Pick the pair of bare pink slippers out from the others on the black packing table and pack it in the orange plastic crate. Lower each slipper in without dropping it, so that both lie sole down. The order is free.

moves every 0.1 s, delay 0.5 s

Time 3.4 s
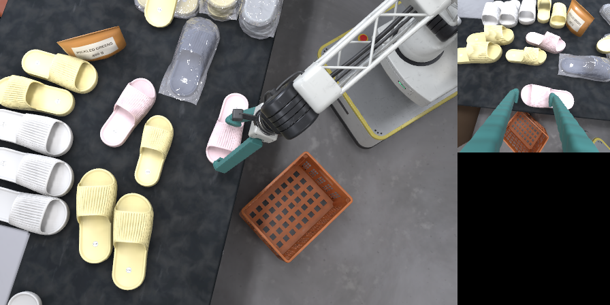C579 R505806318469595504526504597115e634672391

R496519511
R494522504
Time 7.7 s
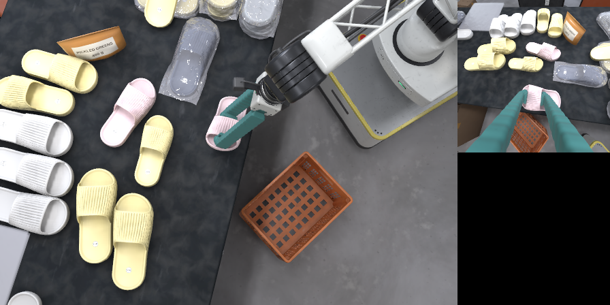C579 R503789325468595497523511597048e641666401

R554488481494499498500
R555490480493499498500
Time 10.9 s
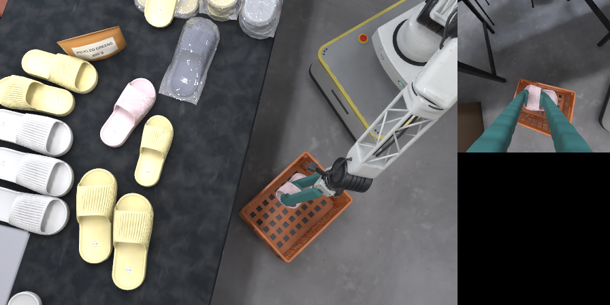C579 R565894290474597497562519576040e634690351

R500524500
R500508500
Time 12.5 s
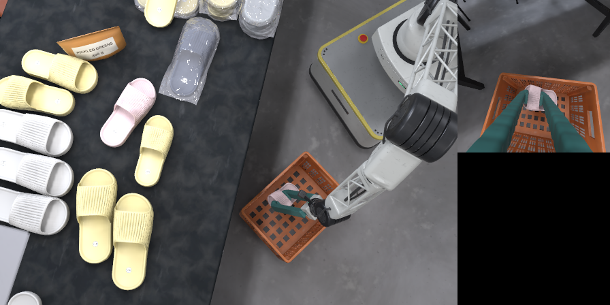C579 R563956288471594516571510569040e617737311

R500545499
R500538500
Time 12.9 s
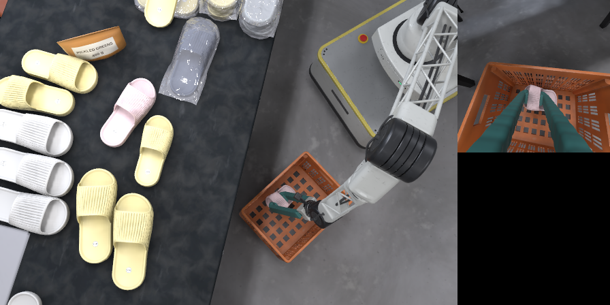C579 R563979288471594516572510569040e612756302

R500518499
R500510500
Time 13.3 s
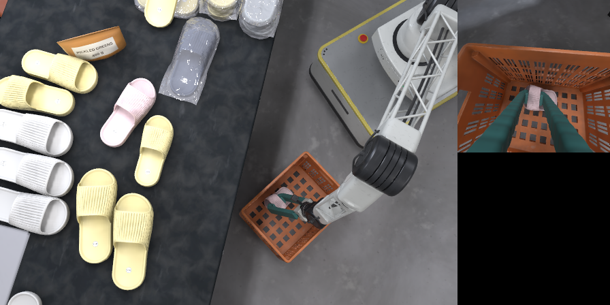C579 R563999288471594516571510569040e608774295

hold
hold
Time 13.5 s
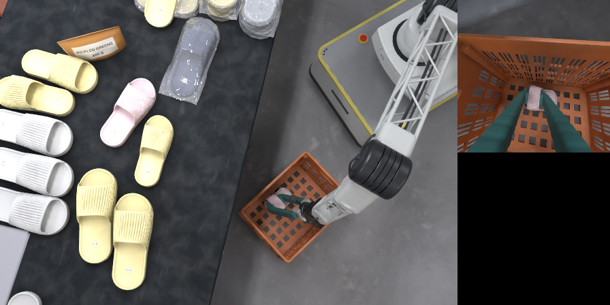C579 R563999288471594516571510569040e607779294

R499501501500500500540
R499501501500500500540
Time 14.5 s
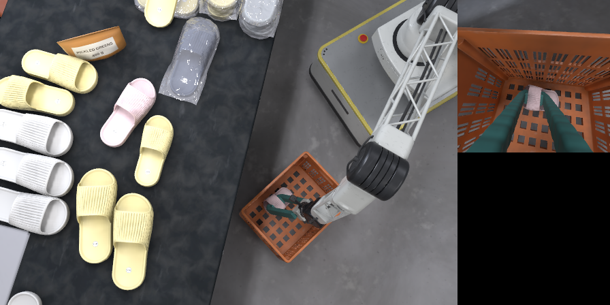C579 R563999288471595515571511569045e607781294

hold
hold
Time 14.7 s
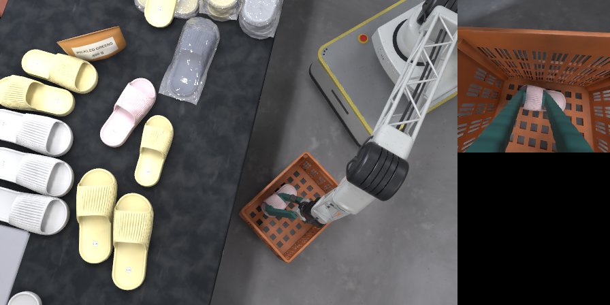C579 R563999288471595515571511569061e607781294

hold
hold
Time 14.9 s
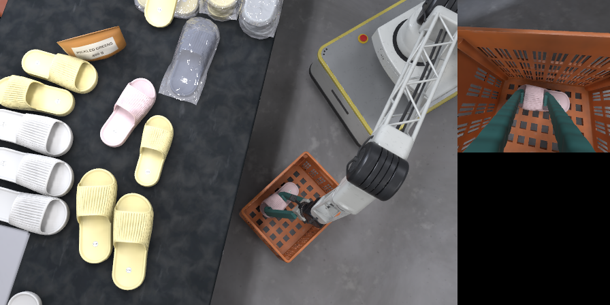C579 R563999288471595515571511569079e607781294

R502493499
R505480497
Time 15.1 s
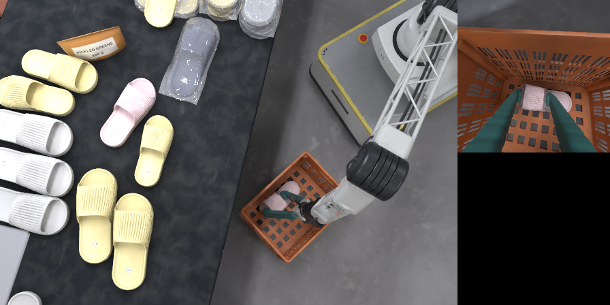C579 R563999288471595515571511569097e607781294

R507465496
R507456497
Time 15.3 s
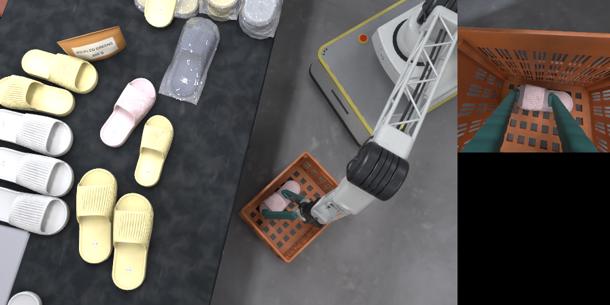C579 R563999288471595515571511569109e607781294

R504450497
R503447499
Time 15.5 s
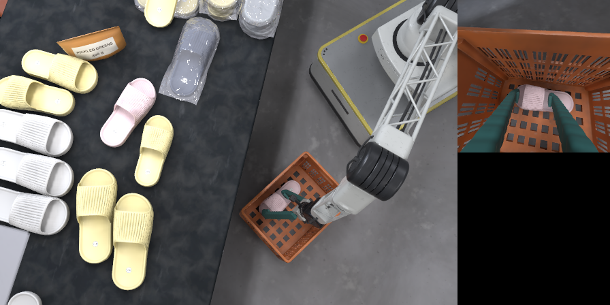C579 R563999288471595515571511569109e607781294

R503446500
R504446500
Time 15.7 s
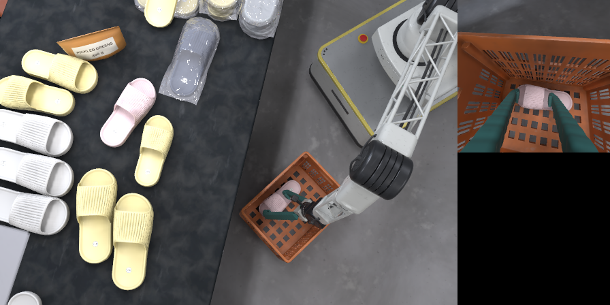C579 R565999287471595515571511569109e608778294

R504446499
R504446499
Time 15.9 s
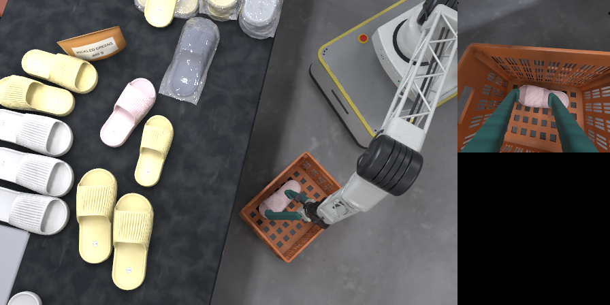C579 R566992286471594514571512570109e611769296

R504447499
R505448498501500500500
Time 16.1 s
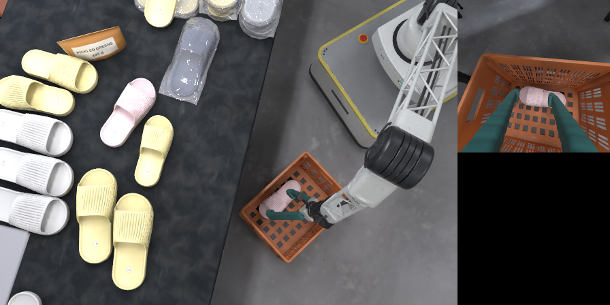C579 R566981286471595514571512570109e613759299

R505450499
R504454499500501501500
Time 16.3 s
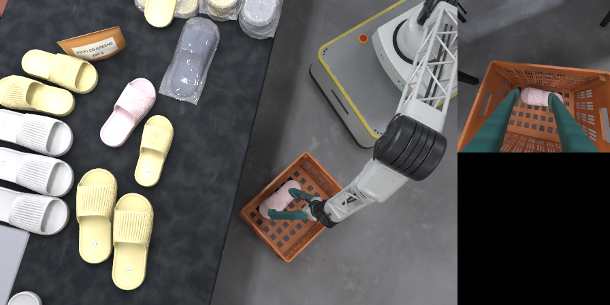C579 R567969286471595514571512570109e616749303

R503466500
R502483500501500500500
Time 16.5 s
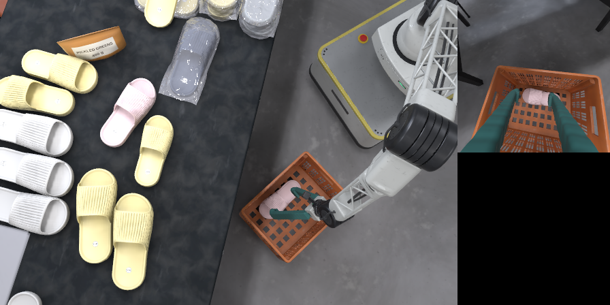C579 R568958285471595514571512570109e620739307

R500497500
hold
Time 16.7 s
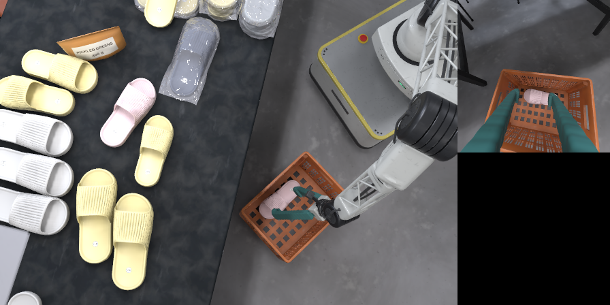C579 R569947285470594514571512570109e623731312

hold
R500482500499499499505
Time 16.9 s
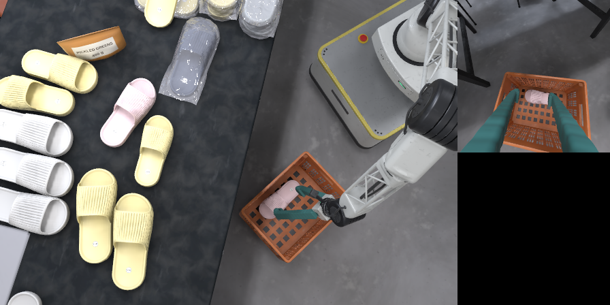C579 R570938285470594513571513569109e627723316

R500462501498498499500
R500446503496497498500
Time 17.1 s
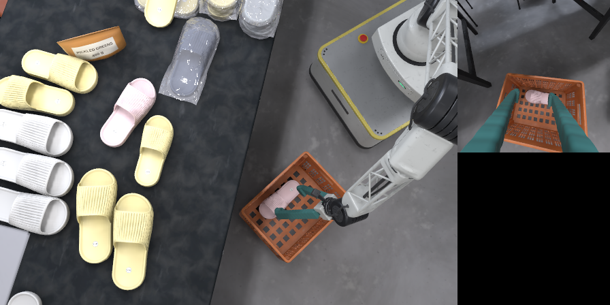C579 R570936285470594514571513570109e628719318

R500445505495496497500
R499442506494496498500
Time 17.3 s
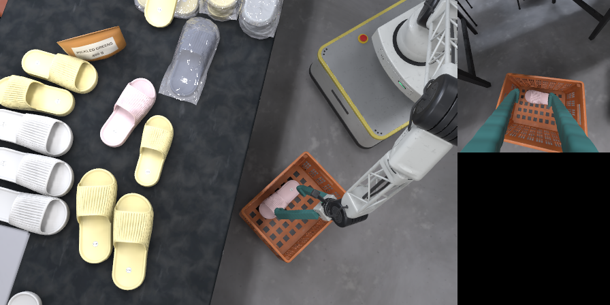C579 R570936285470594514571512570109e628720318

R500442505493496498500
R500442506493497498500
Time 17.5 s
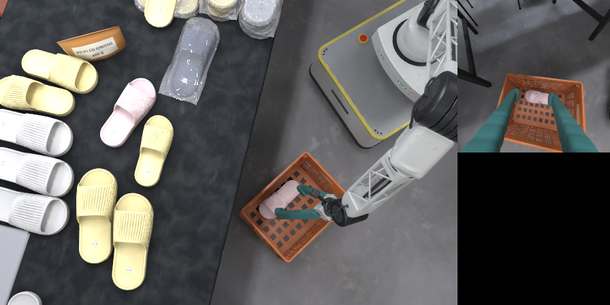C579 R570931285470595513570512570109e629718319

R499441507494497499500
R499441507494496499500
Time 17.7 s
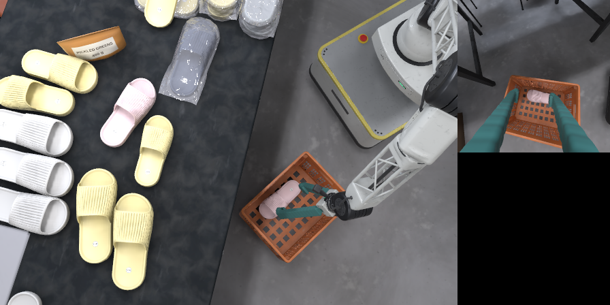C579 R570923285471595510569514571114e631709327

R499441508495496500500
R499441508495496500500
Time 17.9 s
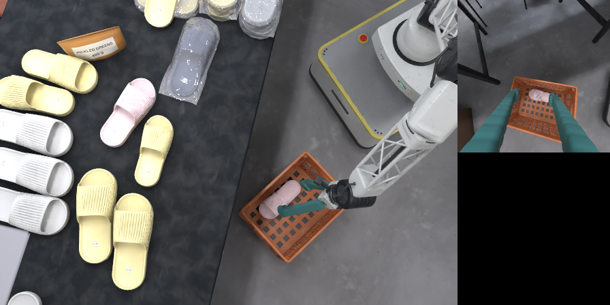C579 R570908287472596503566517573114e634699338

R499442507496496501500
R497442508497496501500
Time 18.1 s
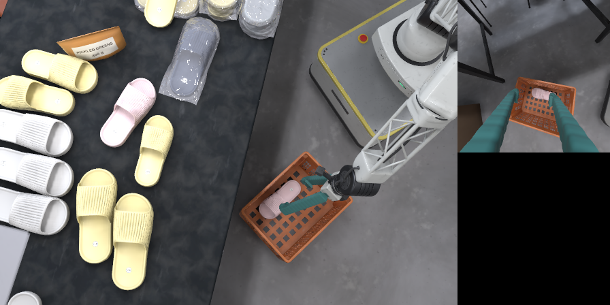C579 R570896288473596497565520573114e637690349

R498442508497496501500
R497442509498497501500
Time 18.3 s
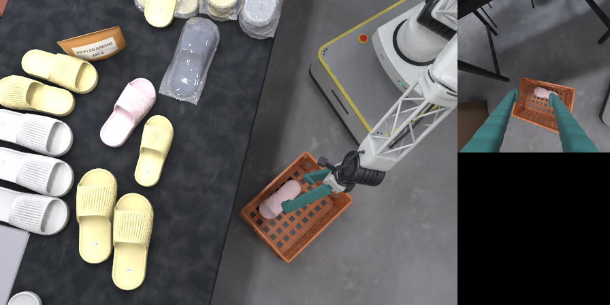C579 R570883289473596492562524575114e641682360

R495442510499497501500
R493443510500496501500
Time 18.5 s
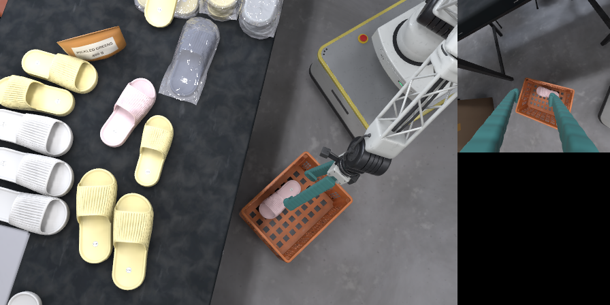C579 R570871291473595487560527575114e646675370

R492442511499496501500
R490443511500497501500
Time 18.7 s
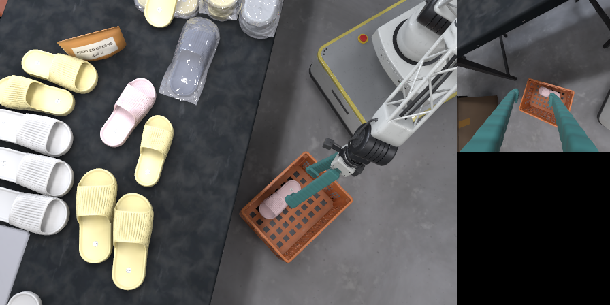C579 R569862292472595485558529576114e652669380

R488444512500497501500
R485446513500497501500
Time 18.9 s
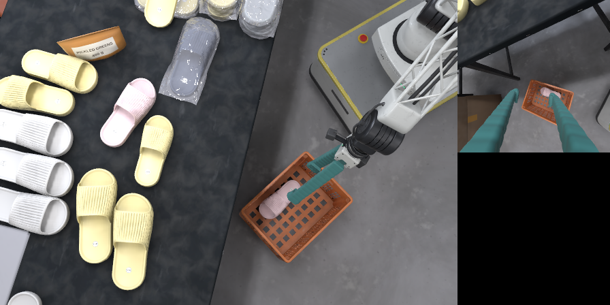C579 R569849294472594482556531577114e657665390

R481446516500498502500
R477449516501499502500
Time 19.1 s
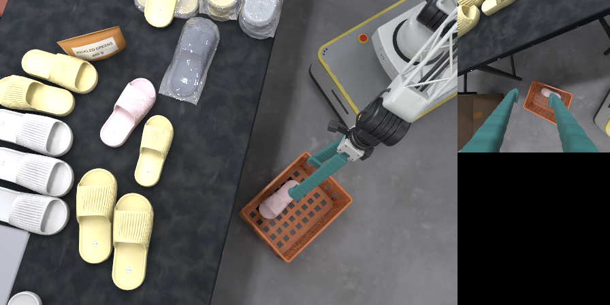C579 R567834297472594480552533579114e662662398

R474451518501499501500
R469455519501499501500
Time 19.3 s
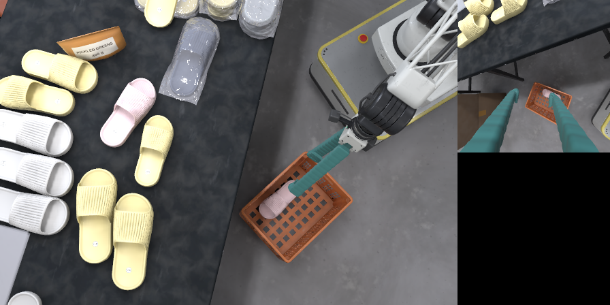C579 R565822299472594479550533580114e666659405

R465457520501500502500
R460463521
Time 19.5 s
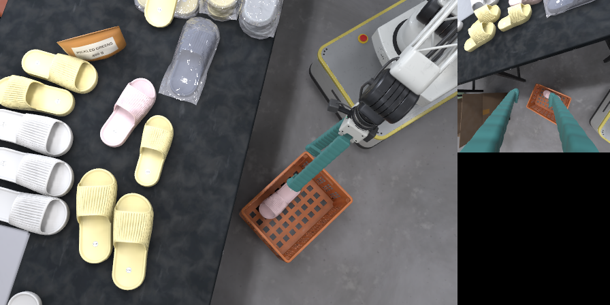C579 R563814301472593478549534581114e669658411

R456468523502501502500
R452474523502502502500
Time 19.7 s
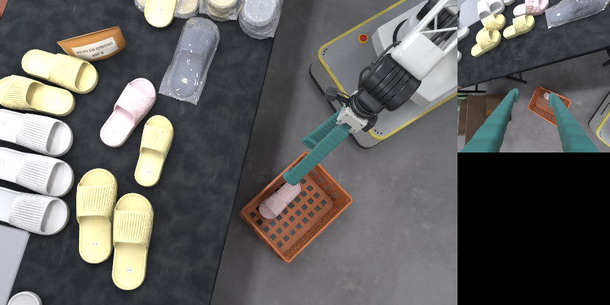C579 R558803305471593477547534581114e671657415

R450479523503502502500
R448485523503502502500
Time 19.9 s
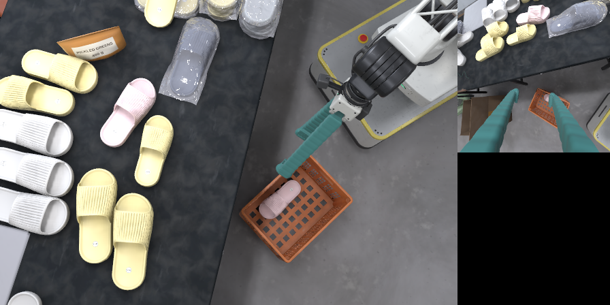C579 R550791310471593477546534582114e671656417

R447491523503502501500
R446495524503502501500
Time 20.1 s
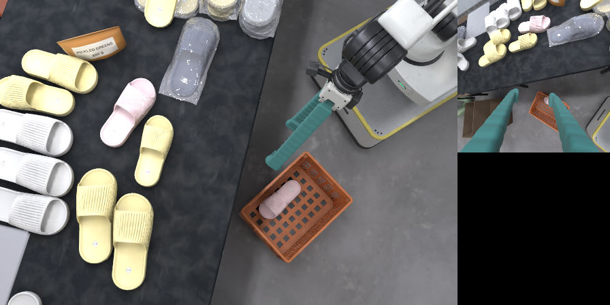C579 R542783314471593478546534582114e670657418

R445499523504502501500
R445501522504502501500
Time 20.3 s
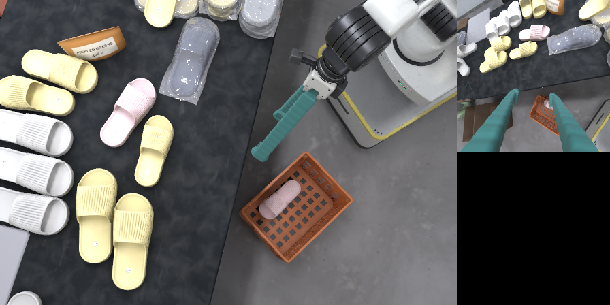C579 R534779318471593478547534582114e666657417

R445504522504501501500
R445506522504501501500
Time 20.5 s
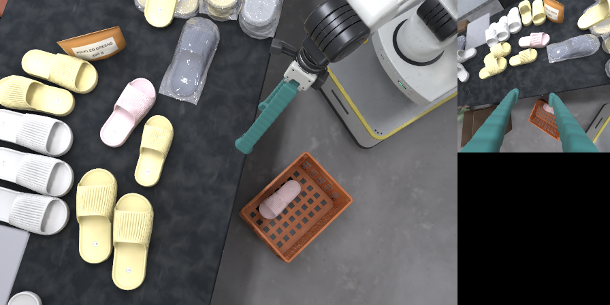C579 R521775324470594481547532582114e660659416

R445508521504501501500
R445509521504501501500
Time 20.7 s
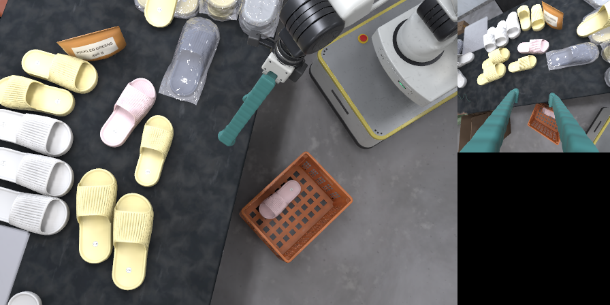C579 R510774329471594482548530582114e652661413

R445511521504501502500
R445512521503501502500
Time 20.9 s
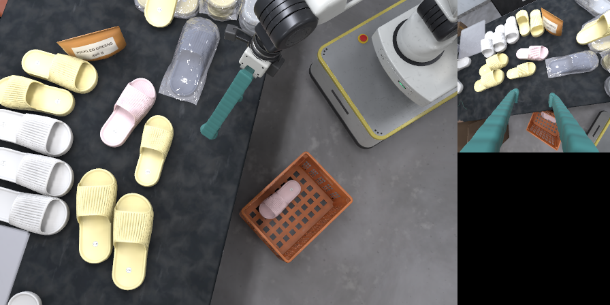C579 R498774333472595485549528582114e643663411

R446514520503500501500
R446517519503500501500
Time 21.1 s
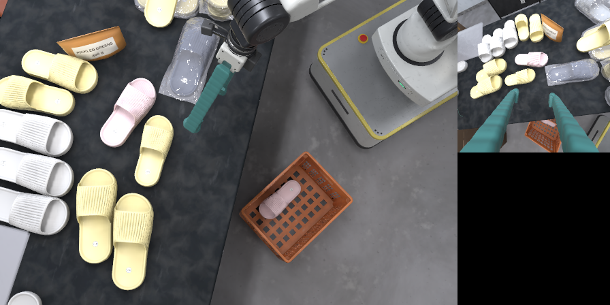C579 R490775337472595487549526583114e634667409

R448520517
R452524516
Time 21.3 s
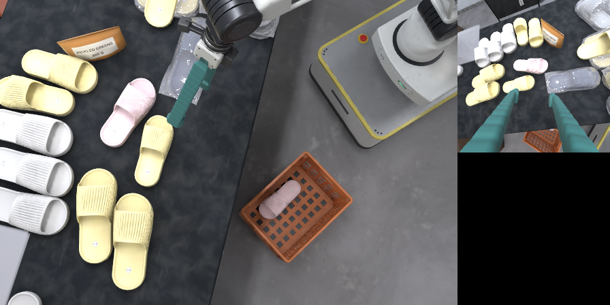C579 R475777342473596490550523583114e624672407

R457528514501500502500
R467531508501499502500
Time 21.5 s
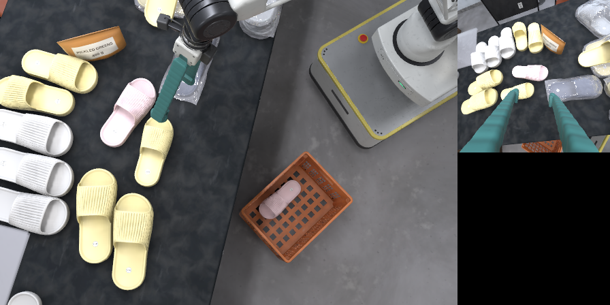C579 R464780347473596491550522584114e614677405

R477530504
R488518501
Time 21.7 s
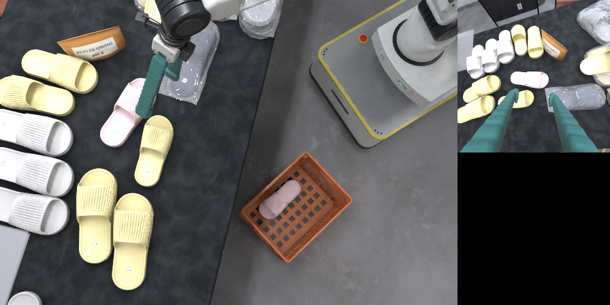C579 R453784350474596493550520584114e603683404

R496507500
hold
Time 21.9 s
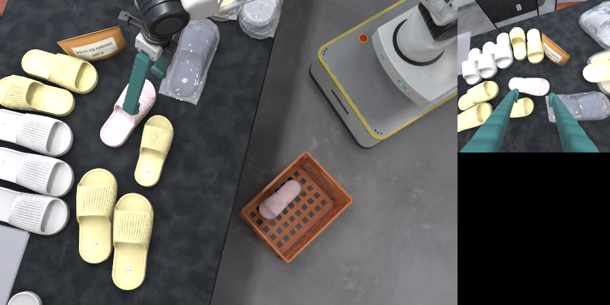C579 R443789354474596493550519584114e594689403

hold
hold
